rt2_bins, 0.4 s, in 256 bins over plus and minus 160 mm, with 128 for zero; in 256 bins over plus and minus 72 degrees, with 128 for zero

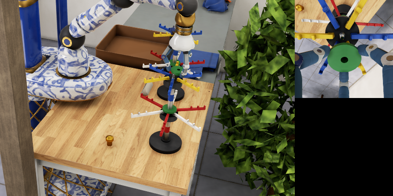R 575 -193 380, 0 -1 -100, 100 9 0, 51, tips 0 -34 146, 29 17 148, -29 17 148. Base. Camera 773 -1548 1132, -19 82 -55, 96 27 7

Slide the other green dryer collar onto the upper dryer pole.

0 123 133 127 128 127 129 190 128 128 128 128 128 128 128 128 128 128 128 128
